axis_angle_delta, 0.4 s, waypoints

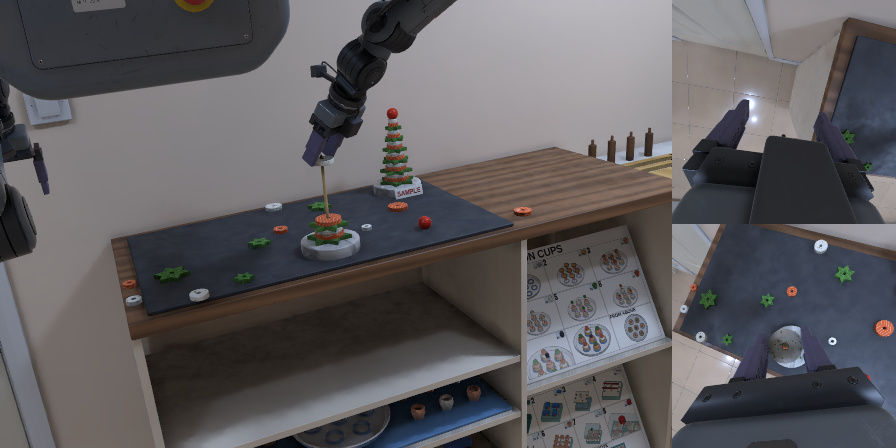R 373 -330 208, 50 29 -82, 50 -86 0, 46. L 511 227 210, 29 0 -96, 0 -100 0, 94. Base. Camera -824 73 513, 89 -31 -34, -36 -93 -10

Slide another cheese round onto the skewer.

right position: 0.0 0.0 -8.0; rotation: 0.37 -0.10 -0.92 0.3; gripper: 4.4
left position: -0.1 0.0 0.1
base: 0.0 0.0 0.0
